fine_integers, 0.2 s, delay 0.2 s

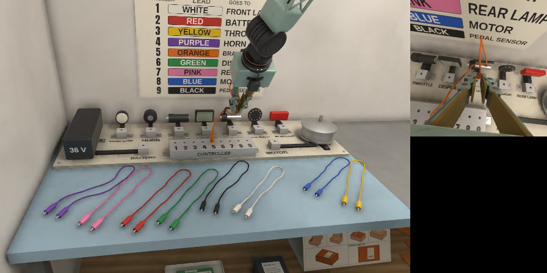R 852 469 984, 52 0 -86, 0 -100 0, 11. Base. Camera -120 771 1414, 86 -17 -49, -16 -99 6
85233,46948,98389,-30227,-20,-8405,1120,0,0,0

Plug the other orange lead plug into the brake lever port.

85139,47101,94563,-29931,-41,-9413,0,-17,1,-1
